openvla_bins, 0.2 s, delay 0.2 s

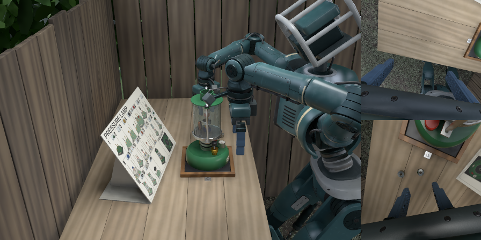R 111 -41 1696, 4 89 45, -85 27 -46, 47. L 160 53 1098, 4 89 45, 4 -45 89, 110. Base. Camera 881, -4 -89 -45

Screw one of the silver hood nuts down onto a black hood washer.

129 155 142 128 128 128 108 128 128 128 128 128 128 255 128 128 128
